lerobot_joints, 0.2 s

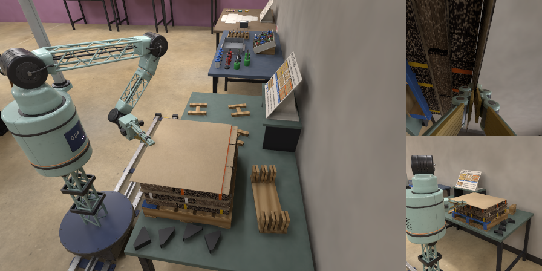R joints -54 92 137 -89 90 138, 491 63 243, 80 -59 0, 0 0 100, 2. Torso joints 344. Base. Camera 939 -824 1055, -15 76 -63, 99 17 -3
{"j1.pos": -54.3, "j2.pos": 91.8, "j3.pos": 136.8, "j4.pos": -89.3, "j5.pos": 89.5, "j6.pos": 138.5, "grip.pos": 1, "t1.pos": 344.0, "forward.pos": 0.0, "left.pos": 0.0, "turn_left.pos": 0.0}

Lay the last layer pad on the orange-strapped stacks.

{"j1.pos": -54.3, "j2.pos": 92.3, "j3.pos": 136.3, "j4.pos": -89.4, "j5.pos": 89.6, "j6.pos": 138.7, "grip.pos": 0, "t1.pos": 344.1, "forward.pos": 0.0, "left.pos": 0.1, "turn_left.pos": 0.0}
